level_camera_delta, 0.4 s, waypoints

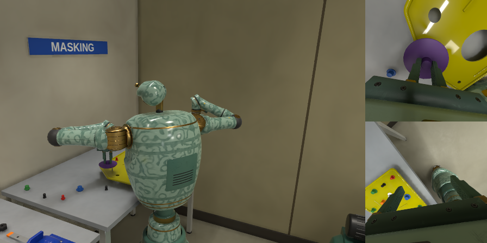R 107 553 1828, 1 100 -1, 73 -1 -69, 110. L -423 673 1539, 0 100 0, 100 0 2, 24. Base. Camera 794, 1 26 97, 100 -3 0

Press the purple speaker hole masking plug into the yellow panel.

R500500500500500500500 L648514529500500499476 B500500500
